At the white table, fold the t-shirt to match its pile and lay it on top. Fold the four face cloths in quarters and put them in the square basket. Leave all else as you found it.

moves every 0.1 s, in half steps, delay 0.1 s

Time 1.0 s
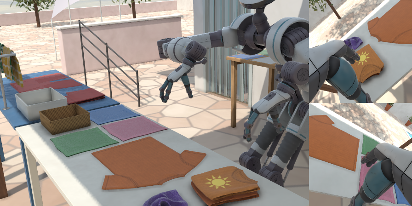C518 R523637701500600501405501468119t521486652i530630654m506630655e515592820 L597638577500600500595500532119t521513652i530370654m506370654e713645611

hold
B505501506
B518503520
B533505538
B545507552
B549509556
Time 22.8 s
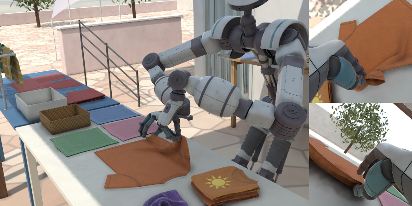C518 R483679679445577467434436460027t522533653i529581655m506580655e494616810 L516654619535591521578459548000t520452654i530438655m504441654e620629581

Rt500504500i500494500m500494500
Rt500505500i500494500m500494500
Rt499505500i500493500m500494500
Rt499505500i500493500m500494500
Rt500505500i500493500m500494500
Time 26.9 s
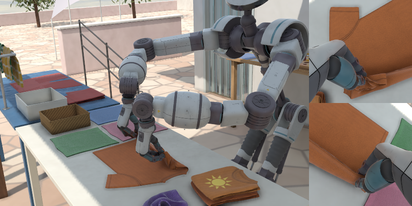C518 R468677678549582530430558458000t521548653i531563655m504558653e481589784 L494670606557567547552426543000t519452654i530438655m504441654e592620590

R485514491513500479500 L481530486504496494500
R487512490512500482500 L483530490504496494500
R490514491511500485500 L485526491505496496500
R491512493508500488500e500506463 L488522492503498497500
R494506496505500491500e500498478 L493512494
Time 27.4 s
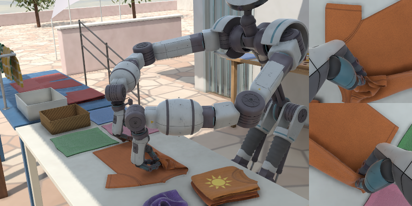C518 R466680676561570537440571464000t521548653i531563655m504558653e481592772 L490677604559562552547421541000t519452654i531438655m504441654e585621596

L497504499500500500500
hold
L501498502
hold
R500502500
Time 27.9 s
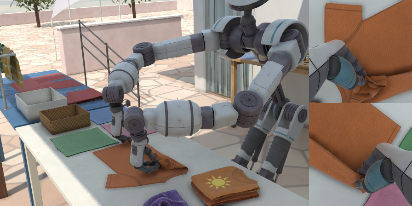C518 R465679676562569538441572464000t521548653i531563655m504558653e481592771 L490677604559562552547421541000t519452654i531438655m504441654e585621596

hold
R500502500
R500502500
hold
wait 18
R497492497499500503500t505537483m503491495 L497496497496500502500
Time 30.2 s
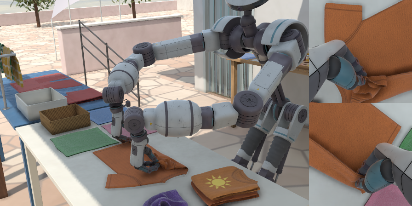C518 R465680676562569538441572464000t521548653i531563655m504558653e481592771 L490677604559562552547421541000t519452654i531438655m504441654e585621596

R491486495497500503500t503527488i498482492m502497497 L491492493493500505500t505471487i498516492m503504496
R485480491498500505500t501503497i499503499m501514501 L483488490493500509500t503496496i499495499m502486500
R480480489498500505500t499482500i498522500m500524502 L475488487490498513500t502519500i500477500m501476501
R474478485497500503500t499476501i497520499m501528502 L466484482485498517500t503525501i501475500m501474501
R471478482497500503500t500477501i498523499m501519500 L463482479484498518500t501524501i501478499m501482500e502482490
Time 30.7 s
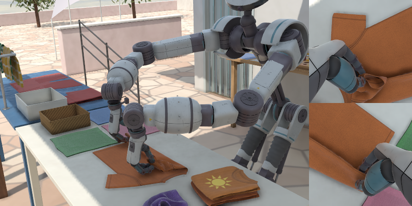C518 R460675673559572536438569462033t521531654i531583655m506586655e480590769 L483674599551573546554432549036t521470653i530414655m506414655e585619595

R468476481496500506500t500490500i499511499 L461478479482498520500t500509500i500491500
R467474483497500508500t500498500 L461472479480498524500i500498500m500498500
R464476487497500508500i500500501 L461468479478498524500
R463476485496500506500 L461466479478498524500i500501500
R463478485496500506500i500499500 L459472480480498524500
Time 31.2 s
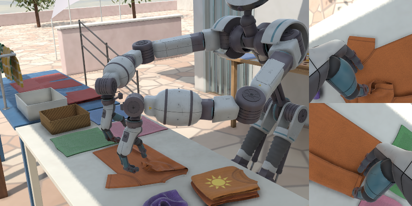C518 R450668668555577533434564460045t521525654i530590655m506591654e480587765 L471667593532590531565456561045t521475653i530409655m506409655e586615592

R465480484496500506500e500484485 L459476480479498522500
R467482483496500506500 L461480479481498521500
R470482484496500506500 L466482480482500520500
R474488489496500506500 L470486480484498518500
R476488490498500505500 L472488484485498515500
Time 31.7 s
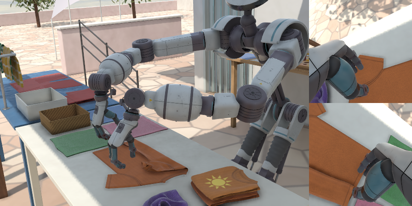C518 R441664664550581530431559458044t521526654i530590654m506591654e480585761 L461662587515598515570479568045t521475653i530410655m506409655e587614591

R482490492500500504500 L478492488488500512500
R486494493499500503500 L484496492491500510500
hold
hold
L500500500
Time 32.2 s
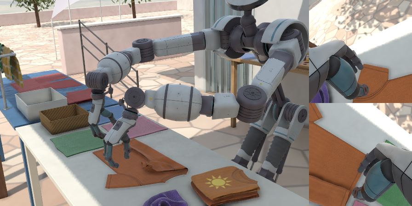C518 R439663663549582530430558458044t521526654i530590654m506591654e480584759 L458661585510599510571486569045t521475653i530410655m506409655e587614591

Le498492496
hold
hold
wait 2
R500498500
hold
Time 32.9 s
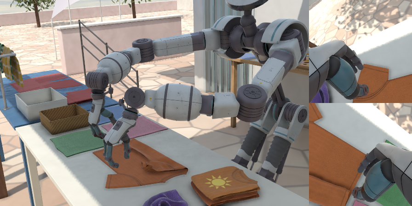C518 R439663663549582530430558458044t521526654i530590654m506591654e480584760 L458661585510599510571486569045t521475653i530410655m506409655e587613591

R500498500
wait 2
L497504497498500501500
L494510496497500503500
L489516494495498504500
L485522491493498505500
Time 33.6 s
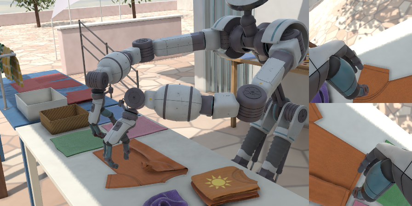C518 R439663663549582530430558458044t521526654i530590654m506591654e480584760 L457663584508599508571488569045t521475653i530410655m506409655e586614591

L485528491494498507500
L487534490494498507500
L487536490494500507500
L489538494494500507500
L491540495493500505500
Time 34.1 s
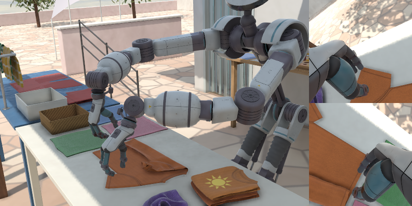C518 R439663663549582530430558458044t521526654i530590654m506591654e480584760 L452672581502600503570497571045t521475653i530410655m506409655e586618594

L493538494495500504500
L495534498497500503500
L497530499
L500522500e501504502
L502516499e502500499
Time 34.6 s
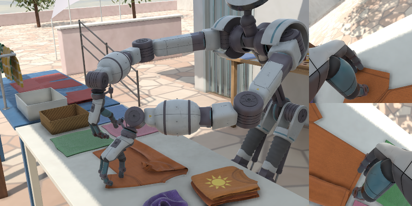C518 R439663663549582530430558458044t521526654i530590654m506591654e480584760 L451681580500600500570500571045t521475653i530410655m506409655e586622596

hold
hold
hold
hold
L503508501t500499500i500502500m500502500
L506508504t500496500i500505500m500505500
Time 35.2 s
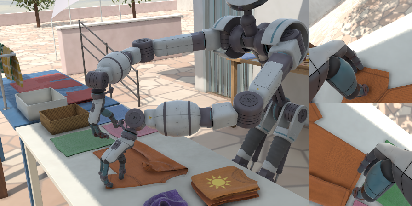C518 R439663663549582530430558458044t521526654i530590654m506591654e480584760 L451681581500600500570500571044t521474653i530410655m506410655e586621596

L508508508t500496500m500505500
L509508507t500496500i500505500m500505500
L509508507t500497500i500505500m500505500
L508508508t500498501i500505500m500505500
L508508508t500498501i500506500m500505500
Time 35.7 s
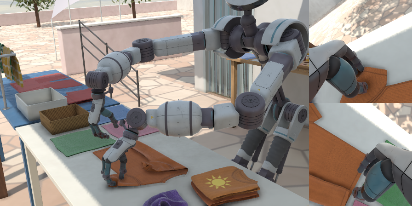C518 R439662663549582530430558458044t521526654i530590654m506591654e480584760 L453681582500600500570500571030t521467653i530417655m506417655e588622595

L508508508t500497501i500506500m500505500
L508508510t500497500i500506500m500505500
L508508510t500497500i500506500m500505500
Lt500497500i500506500m500505500
Lt500497501i500506500m500505500
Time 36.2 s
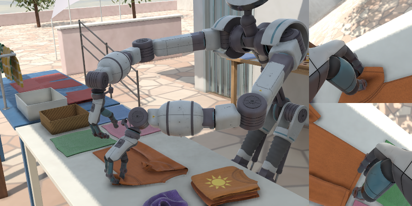C518 R439662663549582530430558458044t521526654i530590654m506591654e480584760 L454681584500600500570500571014t522460653i530425655m506425655e589623594

Lt500497501i500506500m500505500
Lt500495500i500506500m500505500
Lt500493500i500507500m500506500
Lt500493499i500507499m500506499
L502508499t500493499i500507498m500506499
